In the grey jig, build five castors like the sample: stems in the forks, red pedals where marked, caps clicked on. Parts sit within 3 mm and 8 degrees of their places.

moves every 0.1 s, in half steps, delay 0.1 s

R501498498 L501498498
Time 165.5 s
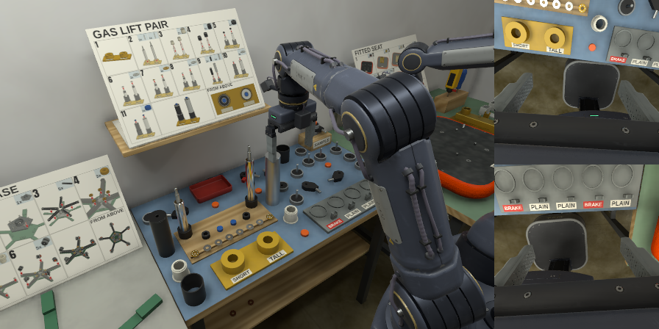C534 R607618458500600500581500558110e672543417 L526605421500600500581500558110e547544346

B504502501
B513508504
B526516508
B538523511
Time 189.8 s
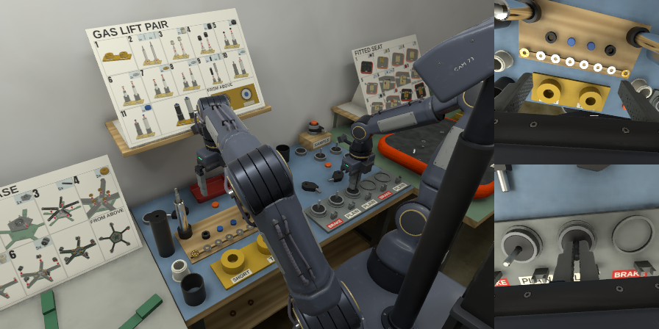C534 R588674470500600500584500555011e638574427 L479636429500600500577500564110e506576356

hold
hold
R500488497
R500470497
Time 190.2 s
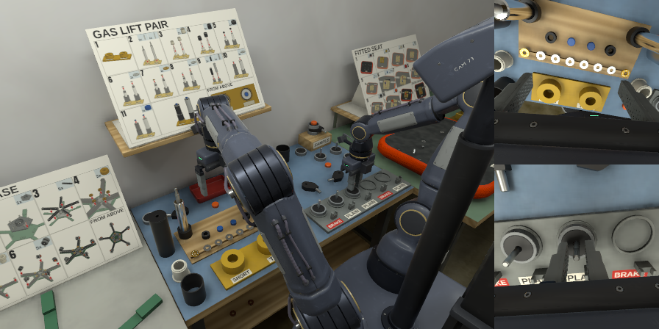C534 R588674470500600500584500555021e638574426 L479636430500600500577500564110e506576356

R500454500
R500448503
R497456515
R490474535
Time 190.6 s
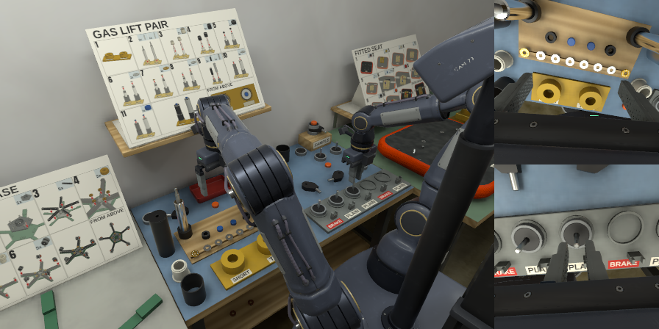C534 R588664472500600500584500555021e641574423 L479636429500600500577500564110e506576356

R482494559500500500509
R477502580
R474506594
R474508597
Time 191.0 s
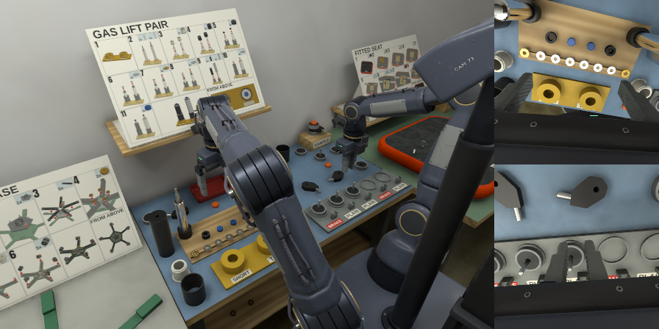C534 R583664488500600500584500555030e631574434 L479636430500600500577500564110e506576356

R474508597
R473508599
R471510598
R473510596
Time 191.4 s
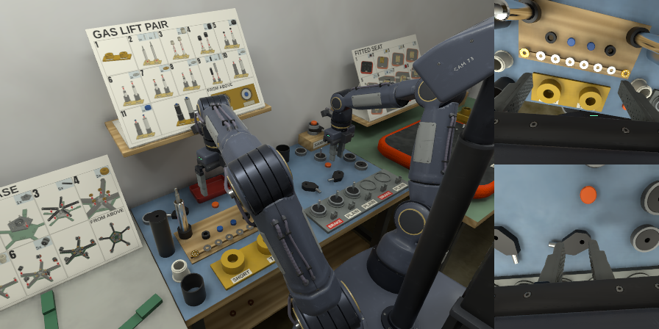C534 R577666509500600499584500555030e619579449 L479636430500600500577500564110e506576356

R474508594
R474508590
R479508576
R483506554
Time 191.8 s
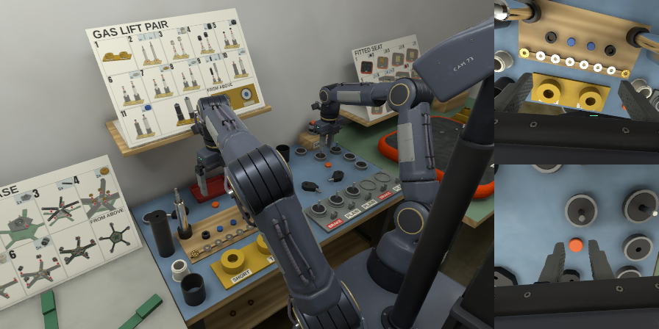C534 R572668528500600499584500555030e610588463 L479636430500600500577500564110e506576356

R489502532
R496500512
R499498502
hold
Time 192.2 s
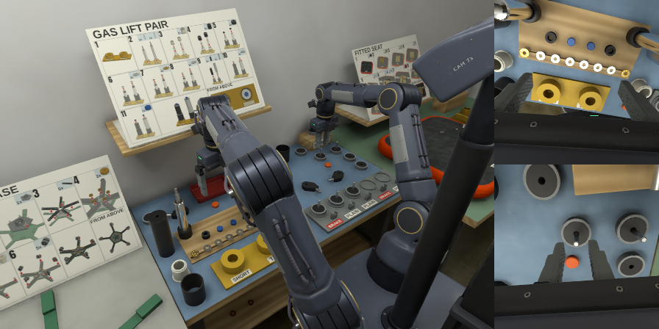C534 R571669533500600500584500555030e607591466 L479636429500600500577500564110e506576356

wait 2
R501516498
R501532498
R501538498
R501530498
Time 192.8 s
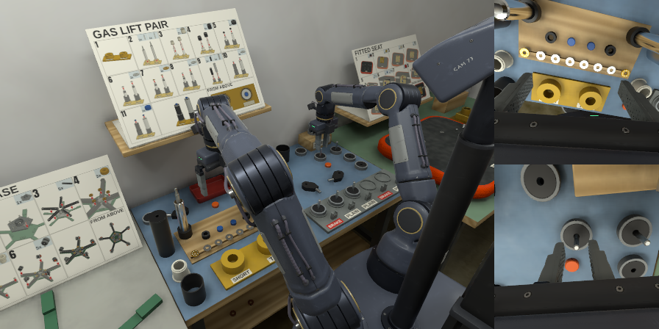C534 R571672533500600500584500555030e607592466 L479636429500600500577500564110e506576356

R501520498
R501510498
hold
R500500497
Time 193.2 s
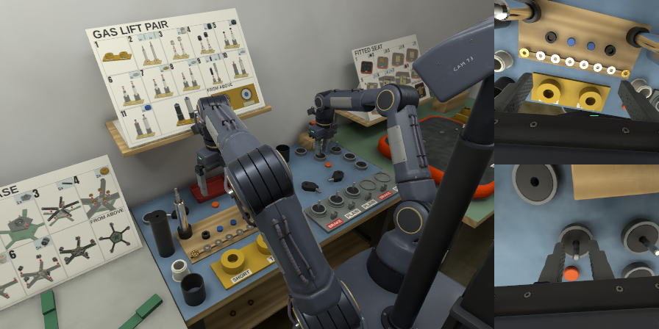C534 R571677533500600500584500555030e607593468 L479636430500600500577500564110e506576356

R500498497500500500470
hold
R501498498
hold
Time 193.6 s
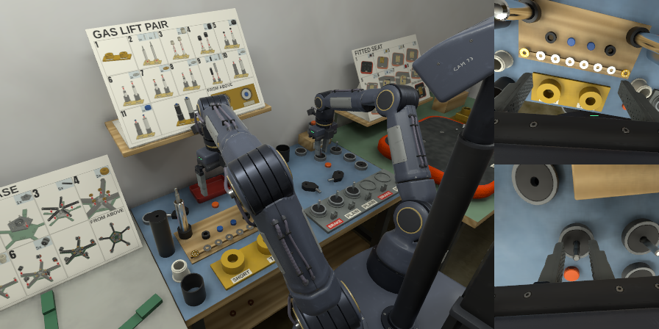C534 R571677533500600500584500555026e607593468 L479636430500600500577500564110e506576356

hold
hold
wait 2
R501496498
R501482498
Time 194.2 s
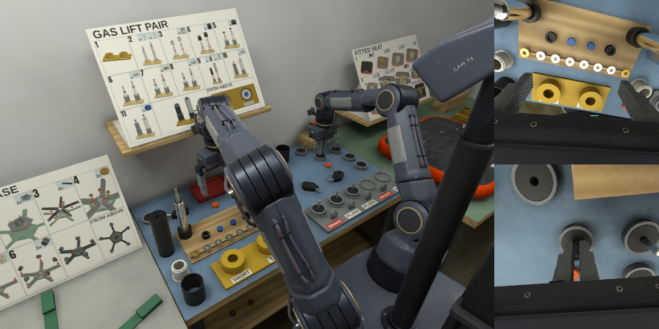C534 R571677533500600500584500555007e607593468 L479636430500600500577500564110e506576356

R505466494
R520462482
R539468469
R561478453
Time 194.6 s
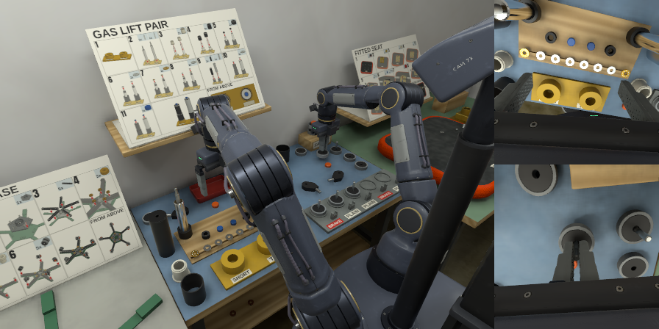C534 R575671530500600500584500555007e611588463 L479636430500600500577500564110e506576356

R574484442
R581488435
R581492435
R582494434
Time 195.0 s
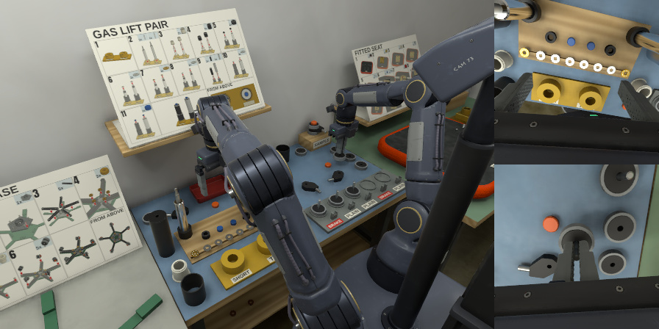C534 R589669518500600500584500555007e620582454 L479636429500600500577500564110e506576356

R584494435
R585494433
R583496436
R580500437
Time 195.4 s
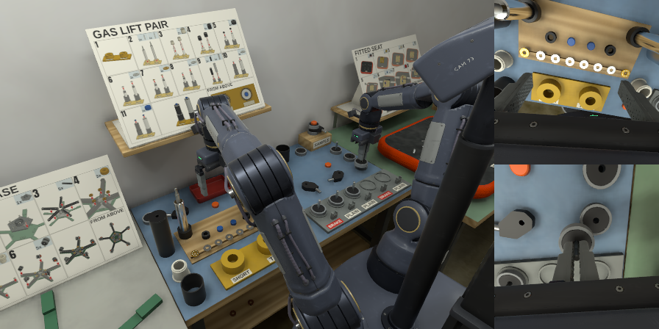C534 R609668503500600500584500555007e633575436 L479636429500600500577500564110e506576356

R575504441
R558508453
R539508469
R519504484
